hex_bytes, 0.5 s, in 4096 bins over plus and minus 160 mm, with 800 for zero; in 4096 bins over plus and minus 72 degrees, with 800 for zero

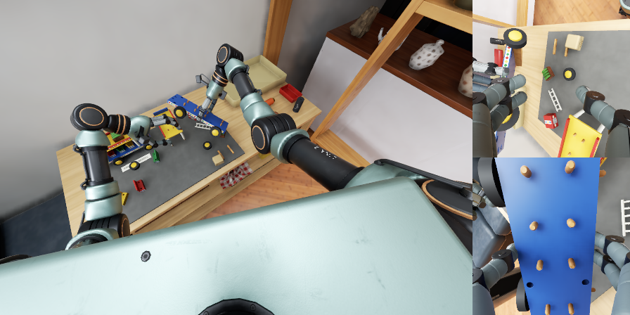R -140 509 466, -51 79 -34, 15 47 87, 81, tips 0 -45 145, 12 53 146, -12 53 146. L -245 496 357, 63 71 30, -54 69 -48, 60, tips 0 39 146, 12 -38 147, -12 -38 147. Base. Camera 1511, 0 89 46, 100 0 0

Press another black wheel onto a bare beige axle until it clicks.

7F180080280C8083C378E8008008008008008008008008004CBDAB6EB63572571D858800800800800800800800800800800800800
